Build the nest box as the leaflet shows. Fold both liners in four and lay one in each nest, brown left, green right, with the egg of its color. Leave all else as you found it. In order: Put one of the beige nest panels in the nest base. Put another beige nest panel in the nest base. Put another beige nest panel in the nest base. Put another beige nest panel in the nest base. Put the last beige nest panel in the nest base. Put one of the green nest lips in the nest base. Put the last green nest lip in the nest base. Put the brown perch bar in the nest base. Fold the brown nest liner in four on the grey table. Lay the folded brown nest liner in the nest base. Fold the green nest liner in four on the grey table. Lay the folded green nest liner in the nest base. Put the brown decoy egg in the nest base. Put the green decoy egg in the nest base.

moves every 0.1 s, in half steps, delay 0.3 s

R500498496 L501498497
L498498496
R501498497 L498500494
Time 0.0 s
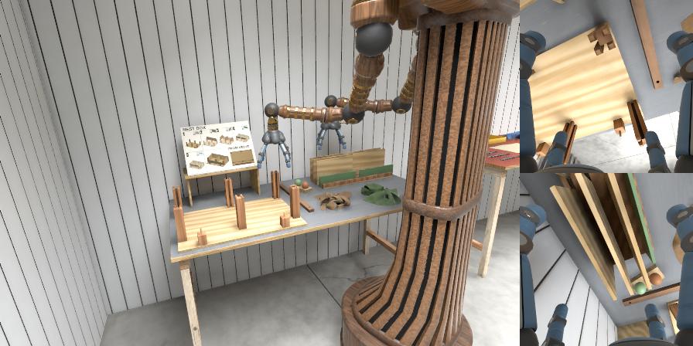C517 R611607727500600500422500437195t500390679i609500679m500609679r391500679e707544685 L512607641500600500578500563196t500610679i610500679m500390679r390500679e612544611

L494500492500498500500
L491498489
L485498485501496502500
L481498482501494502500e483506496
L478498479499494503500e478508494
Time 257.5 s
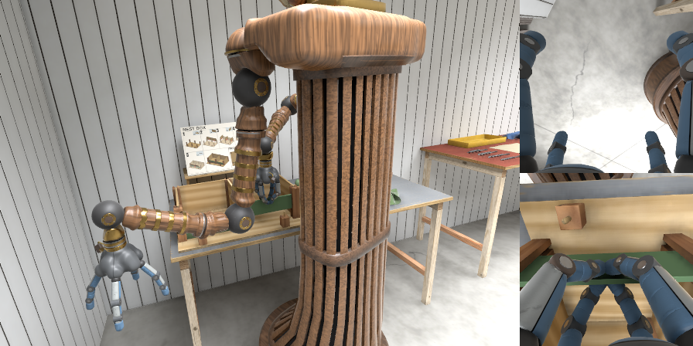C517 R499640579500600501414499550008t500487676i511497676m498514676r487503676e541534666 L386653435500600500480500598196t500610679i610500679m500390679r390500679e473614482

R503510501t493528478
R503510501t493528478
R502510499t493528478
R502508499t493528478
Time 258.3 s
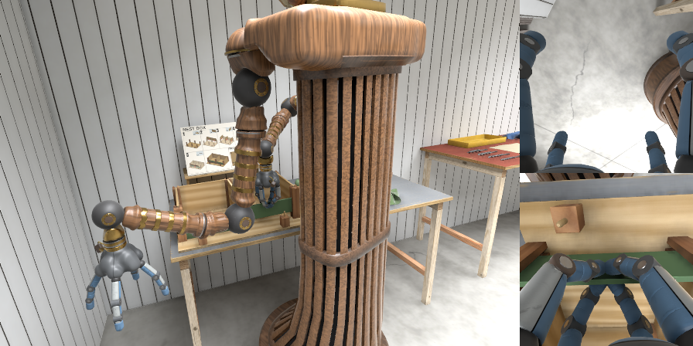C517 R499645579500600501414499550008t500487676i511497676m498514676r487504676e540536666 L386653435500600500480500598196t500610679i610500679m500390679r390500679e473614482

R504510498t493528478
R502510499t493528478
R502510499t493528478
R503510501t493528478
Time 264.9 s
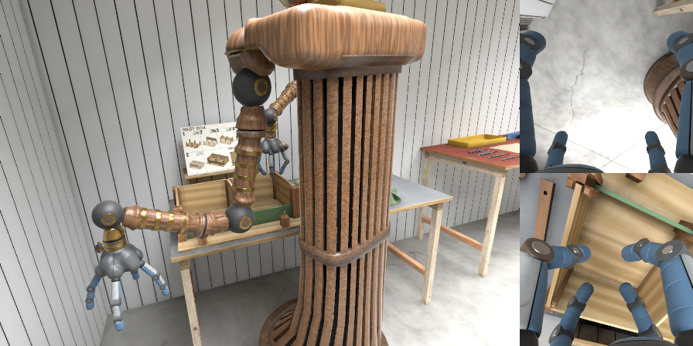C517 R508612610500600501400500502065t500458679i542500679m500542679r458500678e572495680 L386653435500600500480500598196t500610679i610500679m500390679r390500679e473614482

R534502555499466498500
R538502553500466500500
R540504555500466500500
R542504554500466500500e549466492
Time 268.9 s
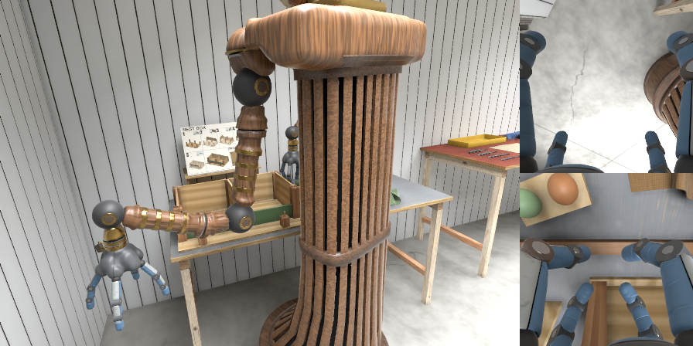C517 R540643662500600500454500411065t500458679i542500679m500542679r458500678e623510675 L386653435500600500480500598196t500610679i610500679m500390679r390500679e473614482

R499552498
R499550498500498500500
R500548496e505562487
R500542496e516564482
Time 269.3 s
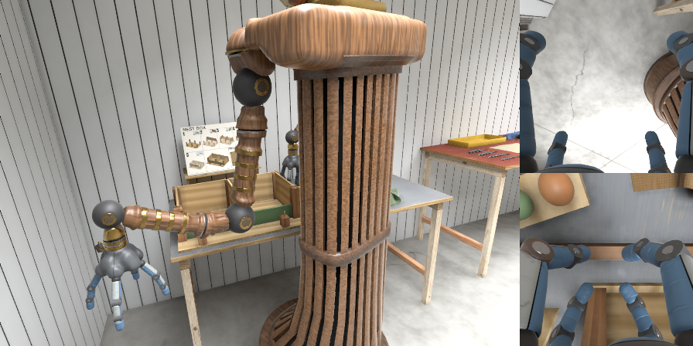C517 R540651662500600500454500411065t500458679i542500679m500542679r458500678e622516675 L386653435500600500480500598196t500610679i610500679m500390679r390500679e473614482

R501536497
R502526499
R499516498
hold
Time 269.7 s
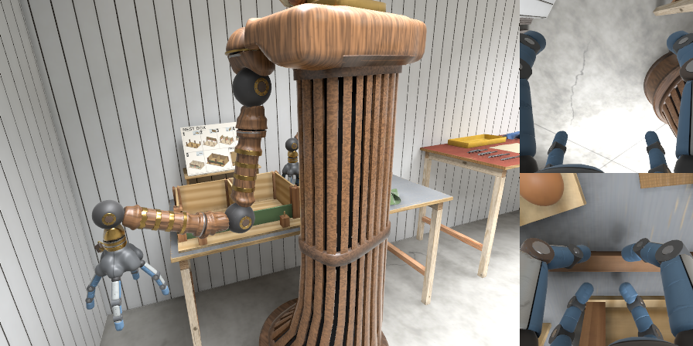C517 R540661662500600499455500411065t500458679i542500679m500542679r458500678e622528672 L386653435500600500480500598196t500610679i610500679m500390679r390500679e473614482

R502500499
hold
hold
hold
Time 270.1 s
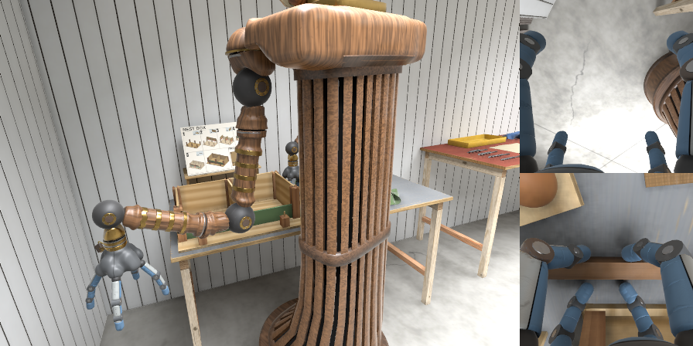C517 R540666662500600500455500411065t500458679i542500679m500542679r458500678e622531672 L386653435500600500480500598196t500610679i610500679m500390679r390500679e473614482

R499500498
R499502498
R501504497
R502504499
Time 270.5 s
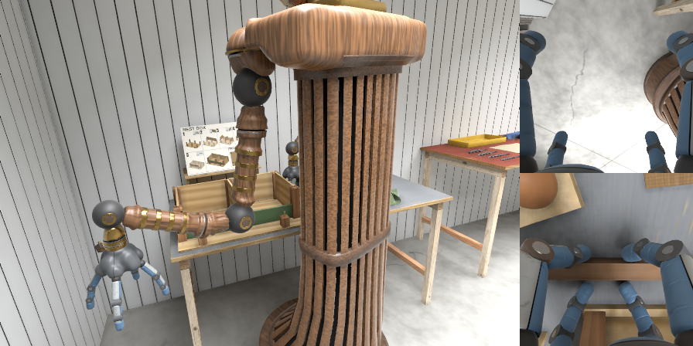C517 R540666662500600500455500411065t500458679i542500679m500542679r458500678e622532672 L386653435500600500480500598196t500610679i610500679m500390679r390500679e473614482

R502504499
R502504499
R501504497
R499504498
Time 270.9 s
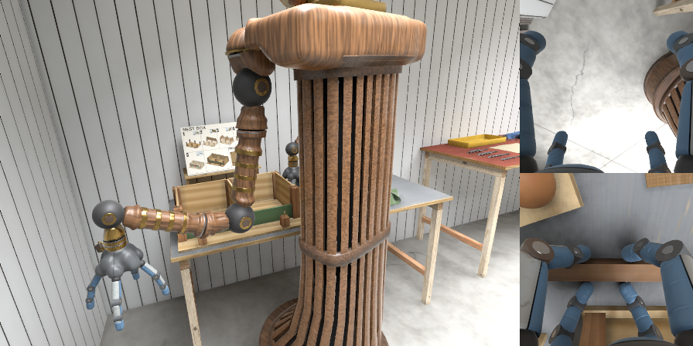C517 R540667662500600500455500411065t500458679i542500679m500542679r458500678e622532672 L386653435500600500480500598196t500610679i610500679m500390679r390500679e473614482

R500504500
R502504499
R502504499
R502504499
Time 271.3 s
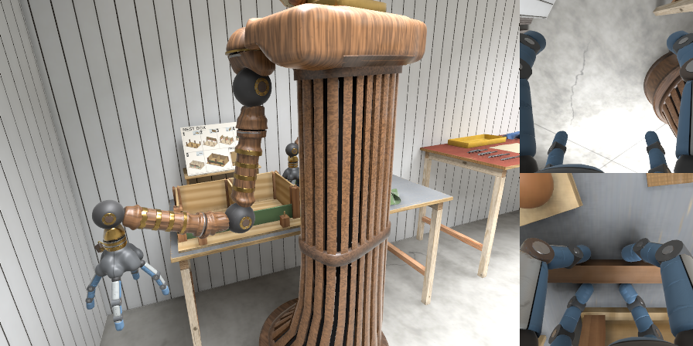C517 R540668662500600500455500411065t500458679i542500679m500542679r458500678e621533671 L386653435500600500480500598196t500610679i610500679m500390679r390500679e473614482

R502498499r500500501
hold
hold
hold
Rr499500500
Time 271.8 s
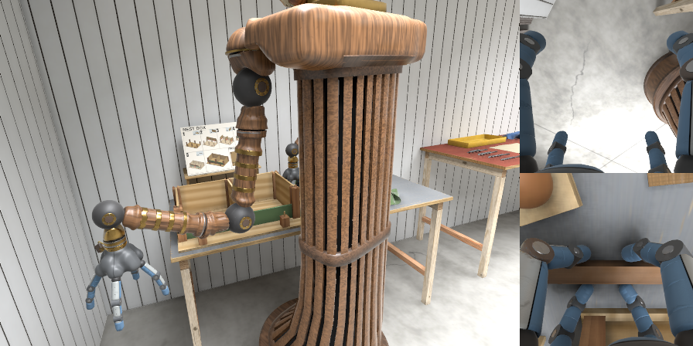C517 R540668662500600500455500411064t500458679i542500679m500542679r458500679e621533671 L386653435500600500480500598196t500610679i610500679m500390679r390500679e473614482

hold
Rt500502500i498500500m500498500r503500500
Rt500504500i495500500m500495500r505500500
Rt500504500
Rt500504500i495500500m500495500r505500500
Rt500504500i495500500m500495500r505500500
Rt500504500i495500500m500495500r505500500
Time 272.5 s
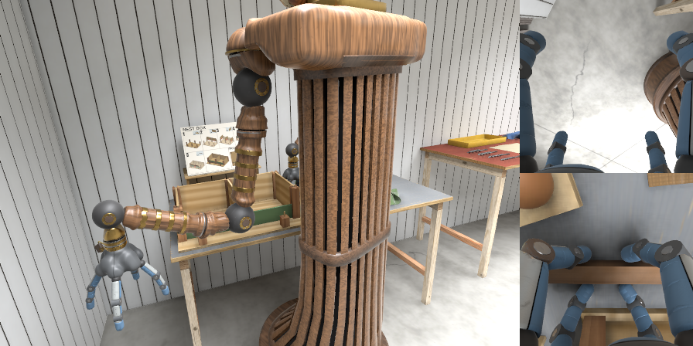C517 R540668662500600500455500411061t500460679i540500679m500540679r460500679e621533671 L386653435500600500480500598196t500610679i610500679m500390679r390500679e473614482

Rt500504500i495500500m500495500r505500500
Rt500504500i495500500m500495500r505500500
Rt500499500i499500500m500499500r501500500
Rt500510495i484501492m501484492r516500492
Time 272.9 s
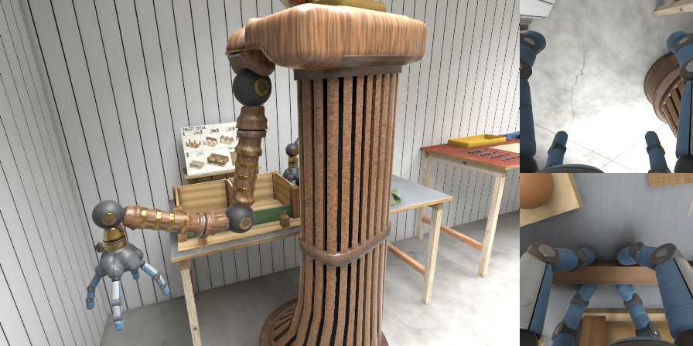C517 R540668662500600500455500411050t500465679i534500679m500534679r466500679e621533671 L386653435500600500480500598196t500610679i610500679m500390679r390500679e473614482

Rt500522489i469501482m501468482r531499482
Rt500530482i458502471m502458471r541498472
Rt500527484i463505475m505463475r537494475
R501500497i468512479m509468479r534488478
Ri472518481m510470480r530482480
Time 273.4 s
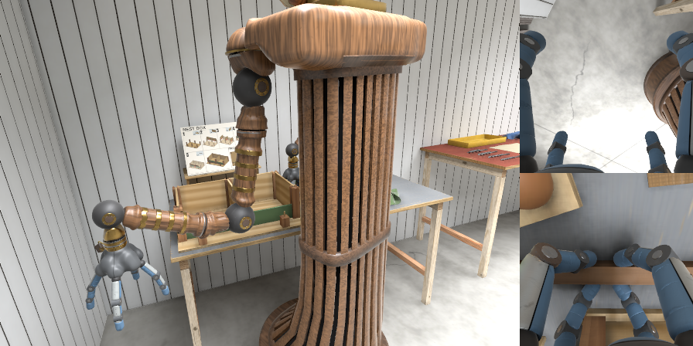C517 R540668662500600500455500411038t500470677i528496677m497527677r472504677e621533671 L386653435500600500480500598196t500610679i610500679m500390679r390500679e473614482

R502498499i472520481r529480480
Ri472521481m510470480r529478480
Ri471523481m511470480r529476480
Ri471524480m512470480r529475479
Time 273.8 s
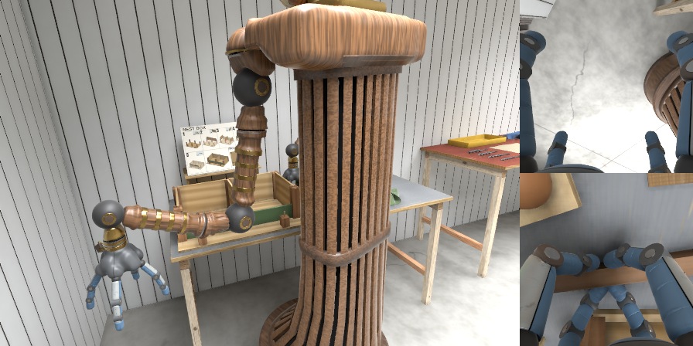C517 R540669662500600500455500411028t500474675i521489673m494522674r479511673e621534671 L386653435500600500480500598196t500610679i610500679m500390679r390500679e473614482

R499500498i471525480r529473479
Ri471527479m513470480r530472479
Ri471528479r530470479
Rt499523485i471529478m514469479r530469477
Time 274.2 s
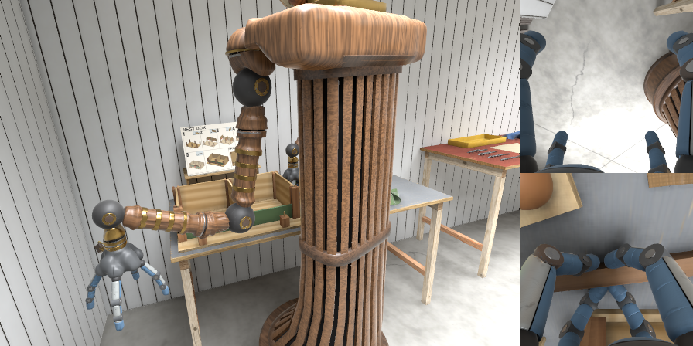C517 R540668662500600500455500411029t500474675i521489673m494522674r478511674e621534671 L386653435500600500480500598196t500610679i610500679m500390679r390500679e473614482

R502498499t499524485i471531478m515469479
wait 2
Rt499523486i470531478m516469479
hold
R502500499t499523485m517469478
Rt499524485i470531477
hold
Rt499524485m518469478r529469478
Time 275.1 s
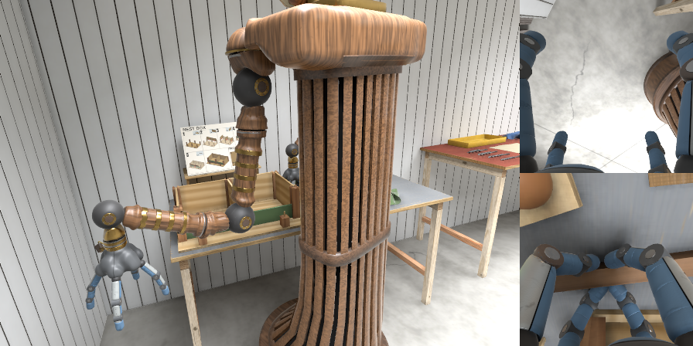C517 R540669662500600500455500411029t500474675i521489673m494523674r478511674e621534671 L386653435500600500480500598196t500610679i610500679m500390679r390500679e473614482

Rt499524485m519469478
Rt499524485
Rt499524485m519469478
R501500497t498524485m520469478
Rt498524485
Rt498524485m521469478
Rt498524485
Rt498524485
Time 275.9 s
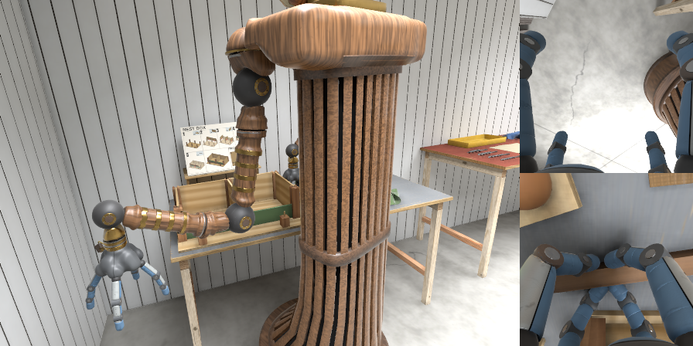C517 R540669662500600500455500411029t500474675i521489673m495523674r479511674e621534671 L386653435500600500480500598196t500610679i610500679m500390679r390500679e473614482

Rt498524484m521469477
Rt498524484m522469477
Rt498524484r528468479
Rt498524484
Rt498524484m523468477
Rt498524484
Rt498524484
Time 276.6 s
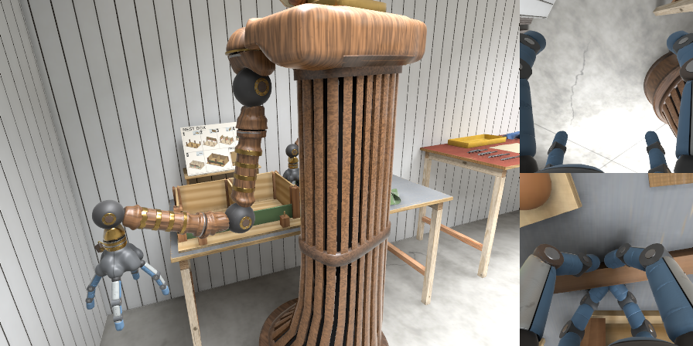C517 R540669662500600500455500411029t500474675i521489673m496523674r479511674e621534671 L386653435500600500480500598196t500610679i610500679m500390679r390500679e473614482

Rt498520488i471522480m519473482r526478482
Rt499508496i489505495m504489495r510494495
Rt500499500i500500501m500500501r499500500
Rt500499500i501500500m500501500
Rt500499500i502501500m501502500r498499500
Rt500498500i503502500m502502500r498498500
Rt500494500i508503501m502507500r493497501
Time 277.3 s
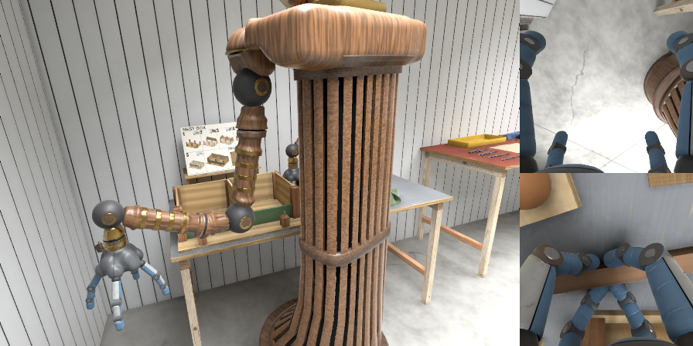C517 R540669662500600500455500411032t500472675i522487674m495524675r478513674e621534671 L386653435500600500480500598196t500610679i610500679m500390679r390500679e473614482

Rt500483502i520505503m504518502r481492503
Rt500479503i524506504m504519503r476491504
Rt500479503i516509503m503515503r480491503
Rt500485503i507508503m502511503r485493503
R502500499t500498502i502506502m501505502r495496502
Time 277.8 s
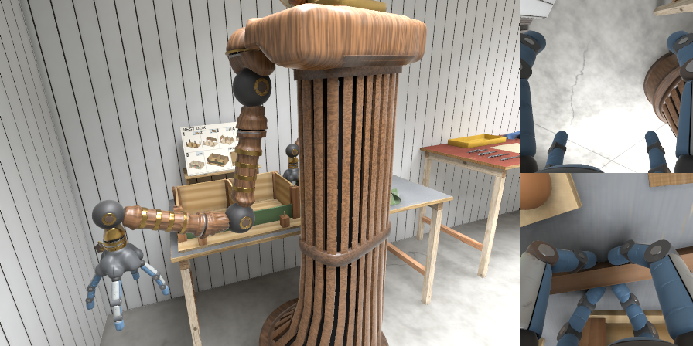C517 R540669662500600500455500411046t500465675i531490675m497532675r470509675e621534671 L386653435500600500480500598196t500610679i610500679m500390679r390500679e473614482

R502500499t500502501i500503501m500502501r500499501
R500500500t500505500r503500501
R501498497t500506499
Rt500504499i495500499m500496499r504500499
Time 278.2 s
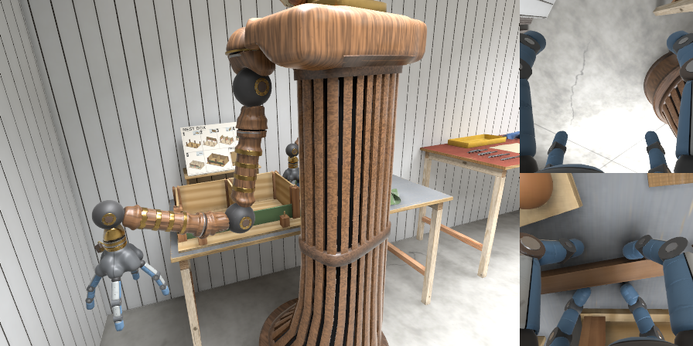C517 R540668662500600500455500411080t500446679i546499679m500546678r451500678e621534671 L386653435500600500480500598196t500610679i610500679m500390679r390500679e473614482

R502496499t500512496i482500494m500482494r517500494
R502496499500496500500t500519493i472500488m500472488r528500488
R503496497500492500500t500499502i505500502m500506502r496500502
R504498494500492500500t500491504i515502505r487499505e502502499
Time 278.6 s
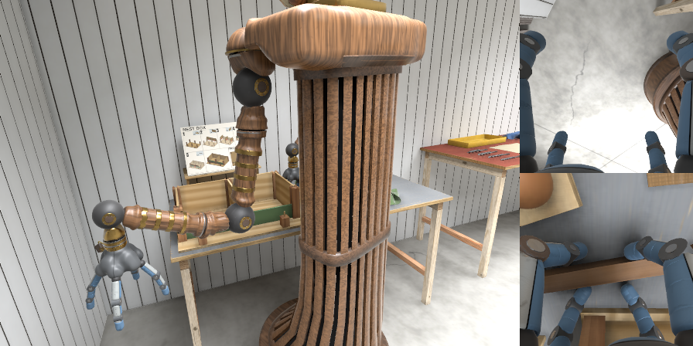C517 R540668662500600500455500411073t500452678i545500679m500545678r454500679e622533671 L386653435500600500480500598196t500610679i610500679m500390679r390500679e473614482

R504498494500492500500t500489504i519502506m504521507r480498507e508510494
R504500494500490500500t500496501i507501502m501508502r493499502e511516491
R502500495500490500500t500499500i501500500m500501500r499500500e509516492
R500500496500494500500t500501500i498500499r502500499e505510496
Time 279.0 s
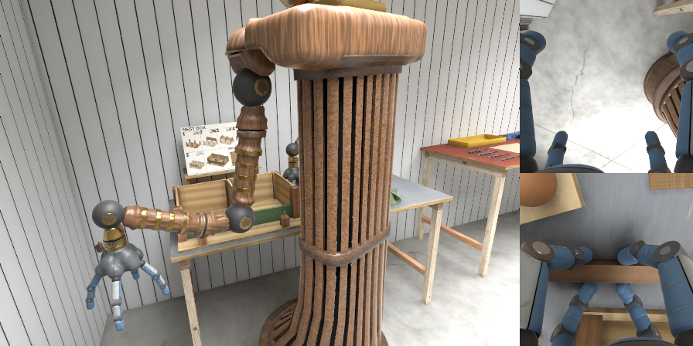C517 R540668661500600500459500409062t500457678i540500678m499539677r460501678e622533671 L386653435500600500480500598196t500610679i610500679m500390679r390500679e473614482

R501498497500496500500
R503498497
hold
hold
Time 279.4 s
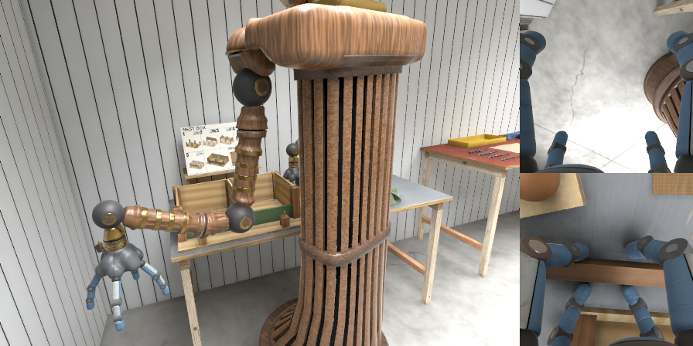C517 R541668661500600500465500406073t500454679i547500679m500547679r453500679e624536670 L386653435500600500480500598196t500610679i610500679m500390679r390500679e473614482

hold
Rt500505500i495500500m500495500r505500500
hold
Rt500505500i495500500m500495500r505500500
Rt500505500i495500500m500495500r505500500
